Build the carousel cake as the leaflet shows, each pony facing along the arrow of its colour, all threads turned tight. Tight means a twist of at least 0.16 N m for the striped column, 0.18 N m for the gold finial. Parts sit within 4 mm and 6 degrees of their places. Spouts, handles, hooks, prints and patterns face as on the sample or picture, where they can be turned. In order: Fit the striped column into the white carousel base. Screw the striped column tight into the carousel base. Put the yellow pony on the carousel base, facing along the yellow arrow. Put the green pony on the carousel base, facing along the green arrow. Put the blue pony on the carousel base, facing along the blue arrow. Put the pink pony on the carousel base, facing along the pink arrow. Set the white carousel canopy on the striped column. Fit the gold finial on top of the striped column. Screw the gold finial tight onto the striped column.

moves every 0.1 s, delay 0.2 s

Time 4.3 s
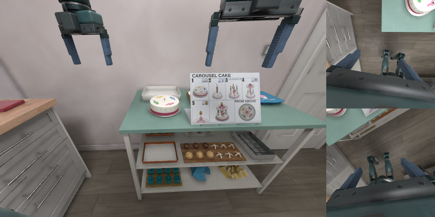C529 R541510316499600500598501482110e577477253 L441512347500600500598500482110e412489286 E510529

hold
R500498500 L500499500
R500494500e500495500 L500495500e500495500
R500489500e500488500 L500489500e500488500
R500485500e501483500 L500483500e499483500
R500480500e500480500 L500479500e500480500
R500475500e499479500 L500476500e502478500
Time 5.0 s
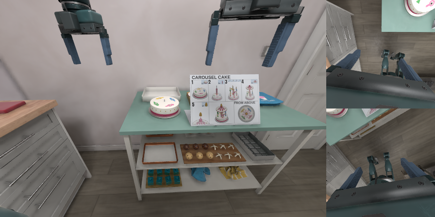C529 R541510316499600501598501482110e577477253 L441512347500600500598500482110e413489286 E510529

R500475500e498479500 L500475500e503478500
R500478500e499480500 L500477500e501479500
R500479500e500480500 L500480500e500480500
R500480500e500480500 L500480500e500480500
R500480500e500480500 L500479500e500480500
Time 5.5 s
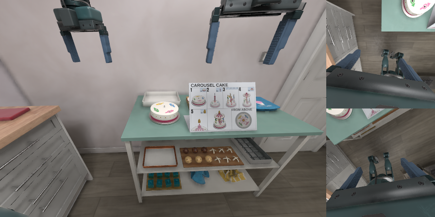C529 R542509316499600500598501482110e576477253 L441511347500600500598500482110e414489286 E510529

R500480500e500480500 L500480500e500480500
R500481500e501480500 L500482500e499481500
R500481500e500480500 L500481500e499480500
R500479500e500480500 L500479500e500480500
R500480500e500480500 L500480500e500479500
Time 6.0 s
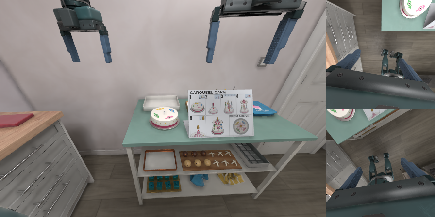C529 R542509316499600500598501482110e576477253 L441511347500600500598500482110e413489286 E510529

R500481500e500480500 L500481500e500480500
R500481500e500480500 L500481500e500480500
R500480500e500480500 L500481500e500480500
R500480500e500480500 L500480500e500480500
R500481500e500480500 L500480500e500480500
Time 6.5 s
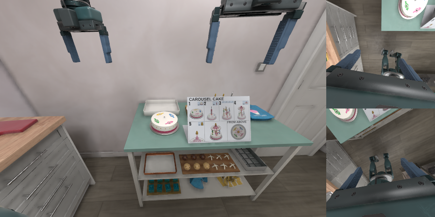C529 R542509316499600500598501482110e576477253 L441511347500600500598500482110e413489286 E510529

R500480500e500480500 L500480500e500480500
R500480500e500480500 L500480500e500480500
R500483500e501480500 L500483500e498481500
R500488500e502481499 L500488500e496483500
R500493500e502488499 L500493500e497489500
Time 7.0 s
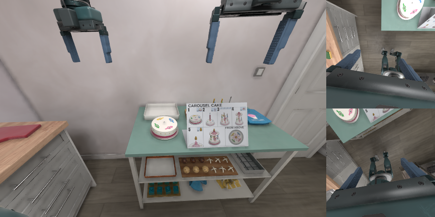C529 R541509316499600500598501482110e576477253 L441511347500600500598500482110e413489286 E510529

hold
hold
hold
hold
L500500500
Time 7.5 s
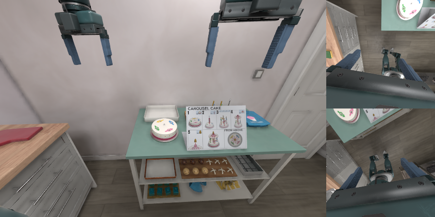C529 R542510316499600501598501482110e577477253 L441512347500600500598500482110e412489286 E510529

B502498503
B507494510
B513489517
B519484525
B524479531
B529476537
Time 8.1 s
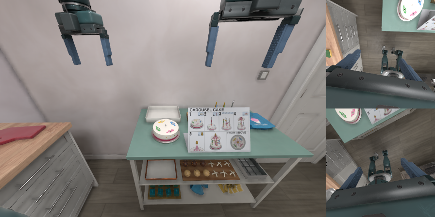C529 R541510316500600501598501482110e577477253 L441512347500600500598500482110e413489286 E510529

B533473543
B536471547
B539468551
B542466553
B543466555
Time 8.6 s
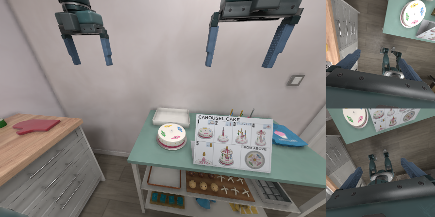C529 R542510316500600501598501482110e577477253 L441512347500600500598500482110e412489286 E510529

B543466555
B543466555
B542466554
B540468552
B537470548
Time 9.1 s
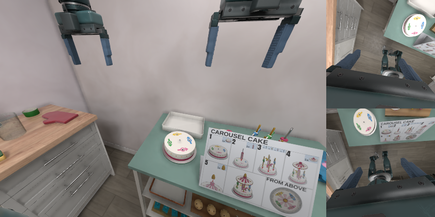C529 R541510316500600500598501482110e577477253 L441512347500600500598500482110e412489286 E510529

B533473544
B530476539
B525479533
B520483526
B514487519
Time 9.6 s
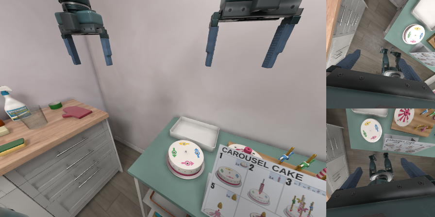C529 R541510316499600500598501482110e577477253 L441512347500600500598500482110e412489285 E510529

B509492512
hold
hold
hold
hold
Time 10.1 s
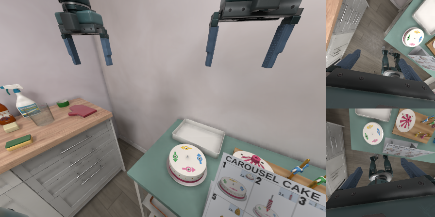C529 R541510316499600500598501482110e577477253 L441512347500600500598500482110e412489286 E510529

hold
hold
hold
hold
E491503
E468512
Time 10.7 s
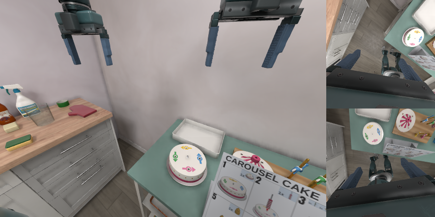C529 R542510316499600501598501482110e577477253 L441512347500600500598500482110e412489286 E510529

E436524
E408534
E396539
E406535
E435524
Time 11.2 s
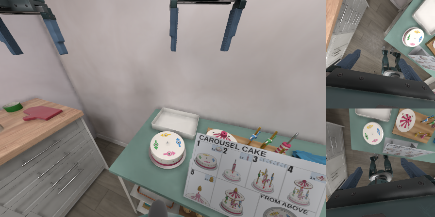C536 R510508326499600500599501515110e564474278 L405510322500600500599500516110e398487254 E491536

hold
hold
hold
hold
hold
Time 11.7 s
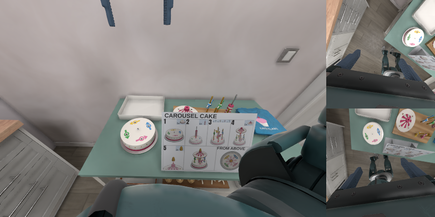C541 R488506326499600500593501537110e551473292 L386508299500600500593500538110e395485231 E478541

hold
R505503502500501500460e506503505
R511507505500502500460e514507511
R521514511500505500460e524511517
R530520515500507500460e531512515
R538525519500508500460e537515513
R543527521500509500460e540520514
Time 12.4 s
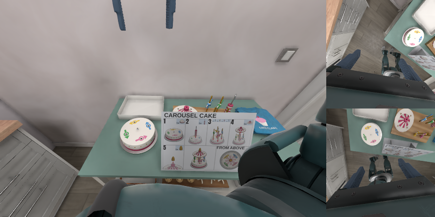C541 R494510329499600500595501532088e561477297 L386508299500600500593500538110e395485231 E478541

R545529522500510500460e540521511
R544529522500510500460e538523510
R544529522500510499466e536527510
R545529522500510499500e534526506
R545529522500510500500e532527503
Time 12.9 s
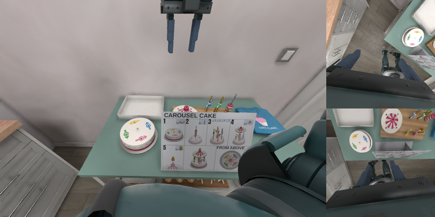C541 R518526341499600500599501515043e583489303 L386508299500600500593500538110e395485231 E478541

R545530522500510500500e530531505
R546530523500510499500e528530502
R546530524500510499500e524525498
R545530523500510500500e522526498
R544529522500510500500e520530499
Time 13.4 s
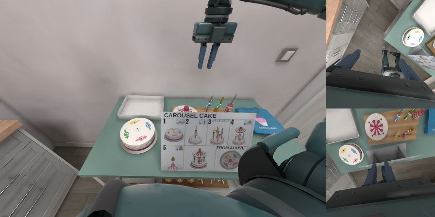C541 R543542353500600500600500495022e599505304 L386508299500600500593500538110e395485231 E478541

R544529522500510500500e517527498
R544529523500510500500
R544529523500509500500e511523499
R544530522500509499500
R544529522501510499500
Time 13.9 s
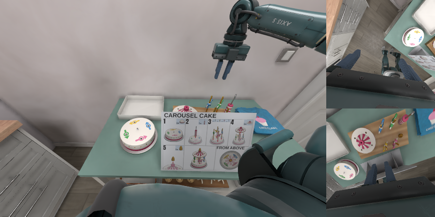C541 R568559365499600500597500476022e608519303 L386508299500600500593500538110e395485231 E478541

R544529523501510500500
R544529522500510500500
R544529522500510500500e497513507
R539526521501509500500e495513510
R533522518501507500500
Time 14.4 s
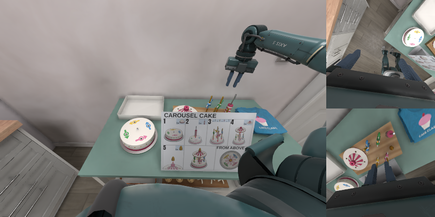C541 R593575377500600499591500459022e609526305 L386508299500600500593500538110e395485231 E478541

R522515513501505500500
R512508508501503500500
R505503504
hold
hold
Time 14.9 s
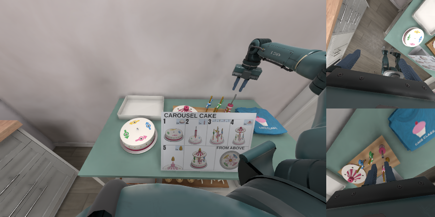C541 R606584384500600500586500450022e606529309 L386508299500600500593500538110e395485231 E478541

hold
R500500500
R501502500
R503505501
R505511502
R506517502499500499500
R505522502
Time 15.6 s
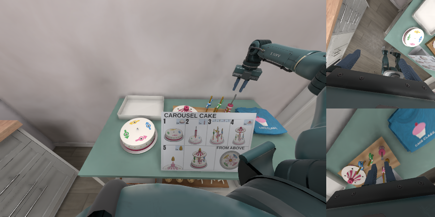C541 R607586384500600500586500449022e606530309 L386508299500600500593500538110e395485231 E478541

R503527502
R502529501
R501530500
R500527500
R500522500
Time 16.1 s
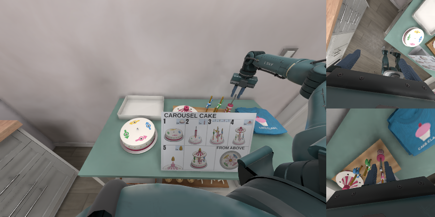C541 R609599385501600499586499450022e604535311 L386508299500600500593500538110e395485231 E478541

R500517500
R500511500
R500506500500500500478
hold
hold
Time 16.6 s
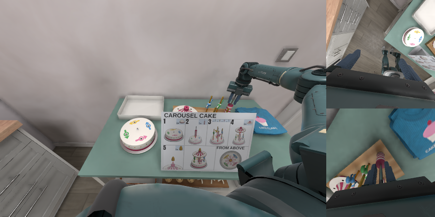C541 R609609385501600499586499450022e604538312 L386508299500600500593500538110e395485231 E478541

hold
hold
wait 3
R500496500
R500491500
R500482500
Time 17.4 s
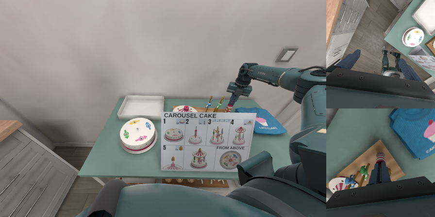C541 R609609385501600499586499450007e604538312 L386508299500600500593500538110e395485231 E478541

R500473500
R500464500
R500457500
R499453500e499483497
R499452500e496481499
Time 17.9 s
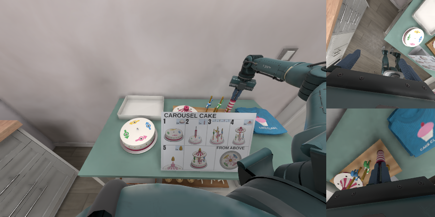C541 R609595385501600499586499450007e605533311 L386508299500600500593500538110e395485231 E478541

R498452499
R494453498500498500500
R484460495500495500500
R473468492500491500500
R461477489500487500500
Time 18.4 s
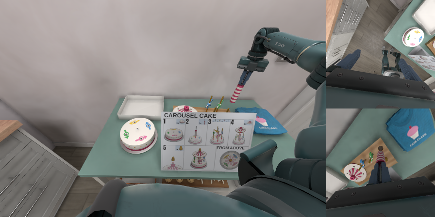C541 R607570384500600500587499451007e603524310 L386508299500600500593500538110e395485231 E478541

R451482486500484500500
R447487485500482500500
R445489485500482501500e497492500
R445494485500482501500e494491503
R445500485499482501500e492493504
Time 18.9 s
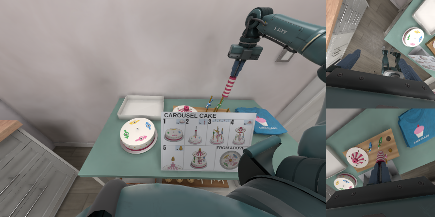C541 R583559378501600500597499478007e604520308 L386508299500600500593500538110e395485231 E478541

R443506484499482501500
R443510484500482500500
R443511484500481500500
R444511485499482500500
R445512485499482500500e476492514
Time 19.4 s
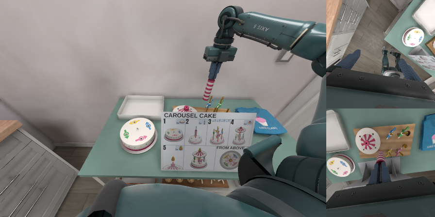C541 R552561369501600500599499512007e597517313 L386508299500600500593500538110e395485231 E478541

R445512485500482501500e474492514
R444512484500482501500e471494515
R443512484500482500500e466495516
R444512485500481500500e463496515
R445511485500482501500e460498514
